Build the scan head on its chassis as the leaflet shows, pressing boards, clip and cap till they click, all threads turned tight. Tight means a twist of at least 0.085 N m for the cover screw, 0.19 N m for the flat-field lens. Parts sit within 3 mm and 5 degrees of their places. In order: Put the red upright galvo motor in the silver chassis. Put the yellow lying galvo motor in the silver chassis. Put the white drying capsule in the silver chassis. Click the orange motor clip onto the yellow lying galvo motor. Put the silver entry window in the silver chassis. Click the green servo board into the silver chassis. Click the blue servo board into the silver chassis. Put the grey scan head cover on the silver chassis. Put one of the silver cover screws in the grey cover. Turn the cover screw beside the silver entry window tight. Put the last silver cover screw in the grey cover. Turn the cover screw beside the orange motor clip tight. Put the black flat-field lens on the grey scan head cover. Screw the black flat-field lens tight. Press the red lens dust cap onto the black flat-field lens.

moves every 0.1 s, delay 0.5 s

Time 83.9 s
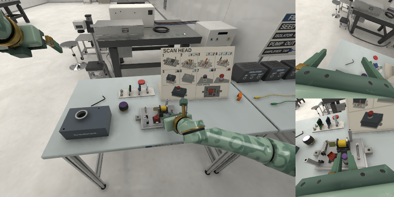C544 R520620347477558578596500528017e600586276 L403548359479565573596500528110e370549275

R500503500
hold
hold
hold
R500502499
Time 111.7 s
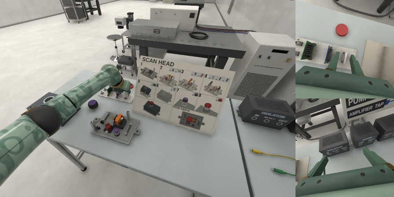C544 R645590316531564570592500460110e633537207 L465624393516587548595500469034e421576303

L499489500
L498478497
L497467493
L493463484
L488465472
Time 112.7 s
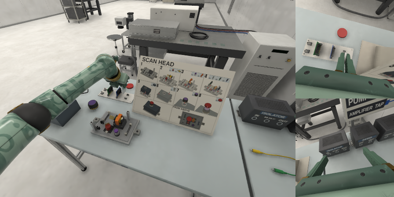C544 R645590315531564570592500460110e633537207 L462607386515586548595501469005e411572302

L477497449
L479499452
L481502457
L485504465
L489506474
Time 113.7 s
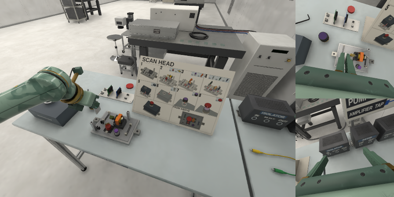C544 R645590316531564570592500460110e633537207 L441600341515586548595500469005e374566274

L500500499
hold
hold
L500507500
L500515501500499500500
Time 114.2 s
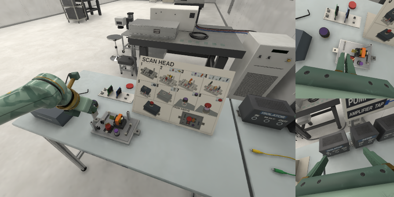C544 R645590315531564570592500460110e633537207 L440602339515587547595500469005e372566272

L501521501
L501524500
L500523500e501513494
L500519500
L500514499
L500510499
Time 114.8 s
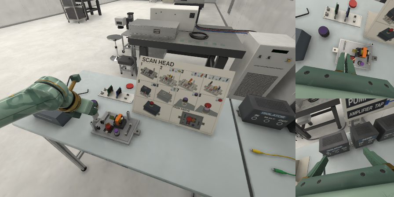C544 R645590316531564570592500460110e633537207 L440607339515587547595500470005e373569271

L500507499
L500505500
hold
L500500499500500499500
hold
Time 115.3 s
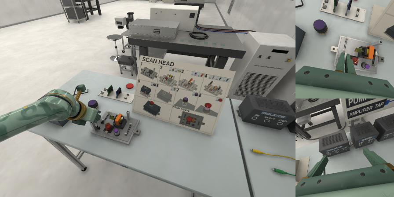C544 R645590315531564570592500460110e633537207 L440617339515587547595500470005e374573269

hold
L501503500
L501507500
L500508500
L500505499
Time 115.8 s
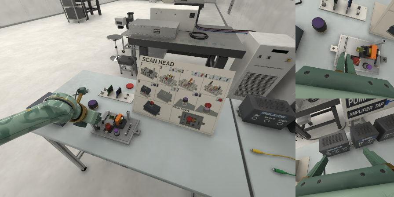C544 R645590315531564570592500460110e633537207 L440619339515587548595500470005e373574269

L500502499
hold
hold
L500502500500500500510
hold
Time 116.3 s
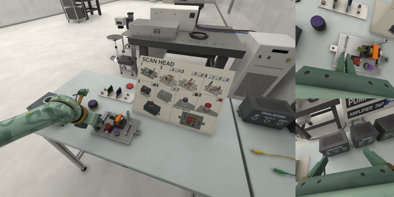C544 R645590315531564570592500460110e633537207 L440621339515587548595500470005e374575269

L500501500
hold
hold
hold
L500492499
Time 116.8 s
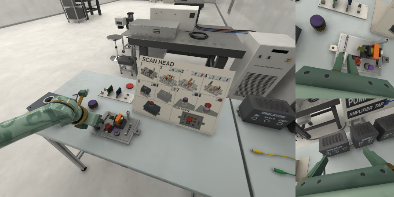C544 R645590315531564570592500460110e633537207 L440622339515586548595500470015e374575268

L499484500500500500505
L492479504
L484480509501500500511
L477485522502500499500
L475491536503500499512
L481495548504500499500
L490498553505500498510
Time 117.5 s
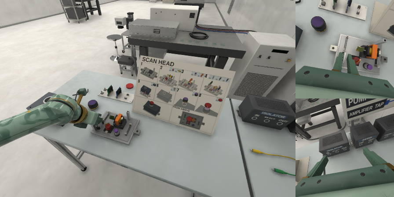C544 R645590315531564570592500460110e633537207 L440618339515586548595500470020e373572269

R500500500 L498500555505500498500
L504501555505500499500
L510503554506500499500
L514504551506500499500
L514505545505500499500
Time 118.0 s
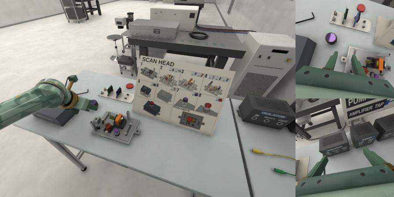C544 R645590315531564570592500460110e633537207 L429612357517584552595499470053e375571273

L513506538504500499500
L511507529
L509507520502500500500
L506505511
L503503504
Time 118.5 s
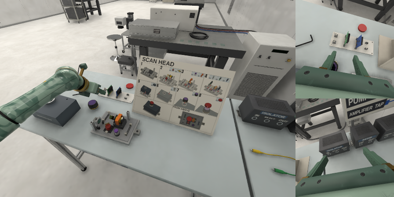C544 R645590315531564570591500460110e633537207 L433614385520579558595499469053e392576289

L501501501
L501501501
hold
hold
hold
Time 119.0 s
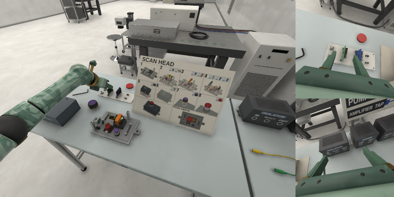C544 R645590315531564570592500460110e633537207 L437617397521577560595499469053e401577295

L501506503501499500490
L503512508501499500485
L504515510
L504514510
L502510507
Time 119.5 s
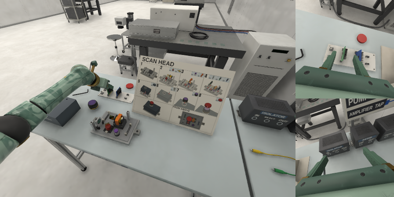C544 R645590315531564570592500460110e633537207 L438618397521577561595499469053e402577295

L501505504
L500502501
L500501500
hold
L500500500
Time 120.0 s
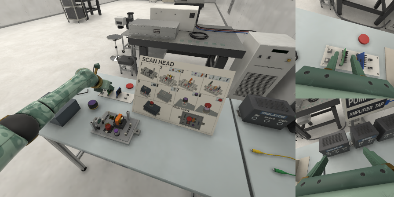C544 R645590315531564570592500460110e633537207 L439624402520577561595499469038e408578298

hold
hold
hold
L499499500501500500462
hold
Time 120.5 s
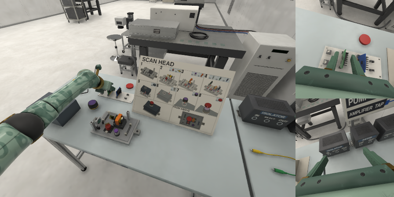C544 R645590315531564570592500460110e633537207 L440625402520576561595500469038e409578299

hold
L500500499
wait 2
L500496500
L500489500
L500481496
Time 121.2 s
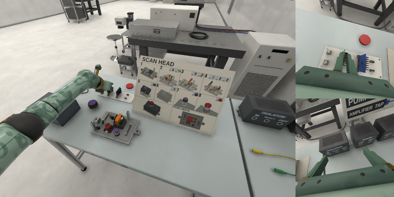C544 R645590315531564570592500460110e633537207 L439625402520576562595500469011e409578298

L501476490
L503476478
L505480462499500500500
L507486451
L508492446
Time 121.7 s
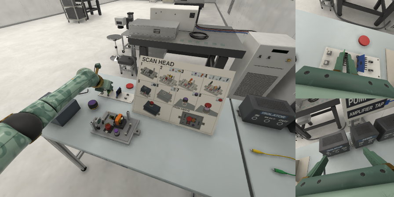C544 R645590315531564570592500460110e633537207 L439621402520576562595500470011e407577298

L508497446
L507500446
L507502449e479503475
L506504455
L505506464
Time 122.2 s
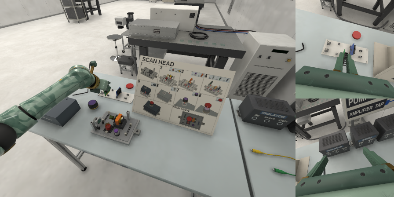C544 R645590315531564570592500460110e633537207 L442612382519576562595500470011e391578287

L504507474
L502507484
L501506492
L501504497
hold
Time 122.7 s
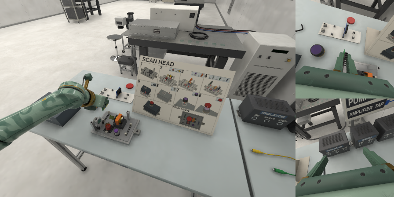C544 R645590315531564570592500460110e633537207 L445613357519576562595500470011e380579275

hold
L500500499
hold
hold
hold
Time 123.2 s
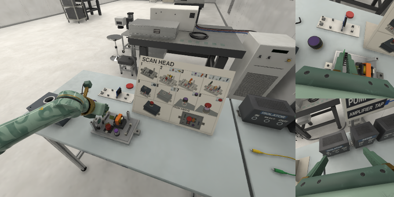C544 R645590315531564570592500460110e633537207 L446616353519576562595500470011e379580273

L499503500
L499507500
L499509500
L500508499
L500506499
L500505499
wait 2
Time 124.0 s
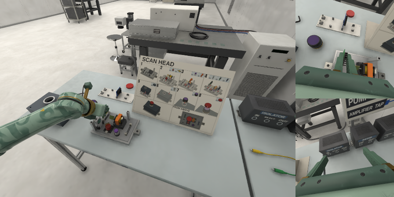C544 R645590315531564570592500460110e633537207 L446618353519576562595500470011e379581272

L499500499
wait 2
L499503499
L499506499
L500506499
L500506499
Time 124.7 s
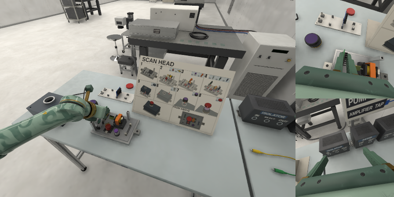C544 R645590315531564570592500460110e633537207 L446620353520576562595500470011e379581271

L499506499
L499508499
L499510500
L499512500
L499513499
L499514499
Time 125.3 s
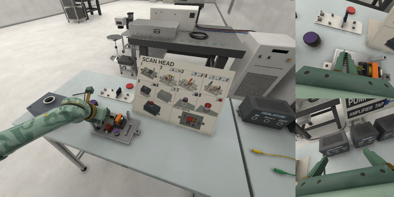C544 R645590315531564570592500460110e633537207 L446623353520576562595500470011e380582271

L499515499498500500500
hold
hold
hold
L499511499
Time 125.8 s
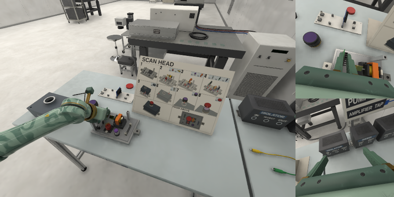C544 R645590316531564570592500460110e633537208 L445623354520575563595500470011e379583271

L499508499
L499504499
L499501499
L500498499
L500497499
hold
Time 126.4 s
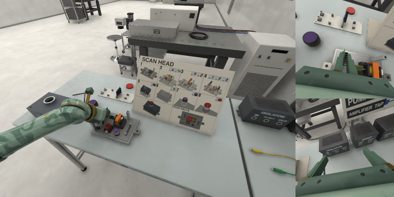C544 R645590316531564570592500460110e633537207 L445623353520575563595500470011e379583271

hold
L499497499499500500510
hold
hold
hold
hold
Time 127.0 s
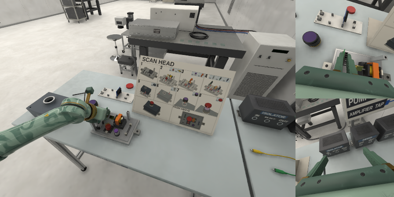C544 R645590315531564570592500460110e633537206 L446623353520576562595500470011e380582271

hold
hold
L500491500
L500482501501500500505
L501475504
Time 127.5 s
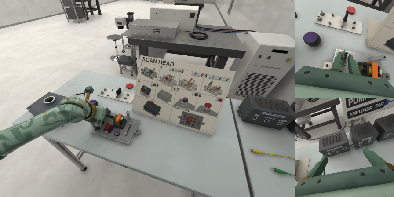C544 R645590315531564570592500460110e633537207 L445622353520576561595499470021e379582271

L502473511502500500518
L504477528505500499500
L505485545508500497512
L506494554510500497500e523512518
L507501555511500497500
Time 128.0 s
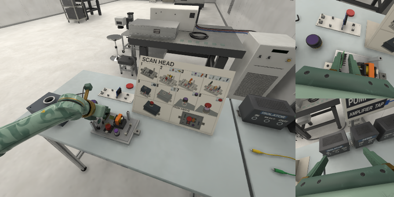C544 R645590315531564570592500460110e633537207 L446616354520576562595500470026e379579273

L507508549510500497500
L506513540509500498500
L504516528507500499500
L503515518505500499500
L502510510503500499500
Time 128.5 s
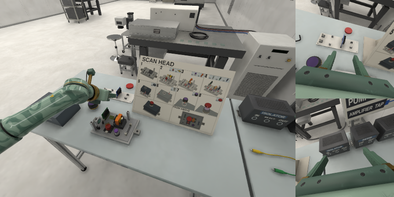C544 R645590315531564570592500460110e633537207 L449609376523566572595500470053e389582282

L501506504
L500503501
L500502500
L500501500
hold
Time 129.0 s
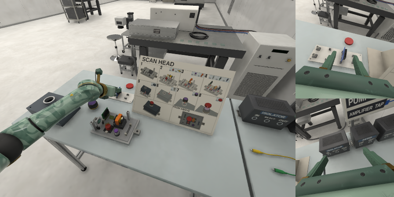C544 R645590315531564570592500460110e633537207 L451616391525558578595500469053e398586287

hold
L501503503500500500494
L502507507500500500485
L504511511
L504513513
L504512512
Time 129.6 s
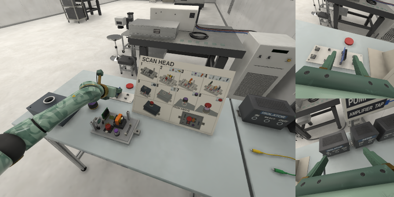C544 R645590315531564570592500460110e633537207 L451617391525557578595501469053e398586287

L502509509
L502505505
L501502502
L500501501
hold
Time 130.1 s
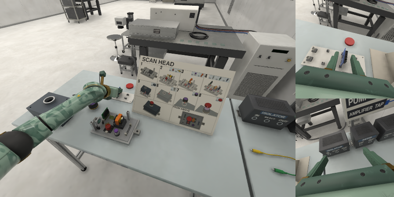C544 R645590315531564570592500460110e633537207 L453623396525557578595500469038e404587290

L500500500
hold
hold
L500500500500500500462
hold
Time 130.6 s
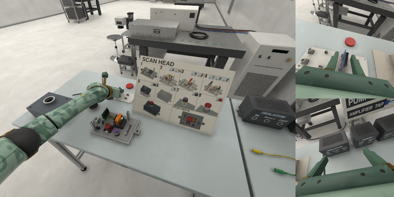C544 R645590315531564570592500460110e633537207 L453625399525557578595501469038e406587291

hold
hold
L499498499
L499492499
L500483499
L501471497
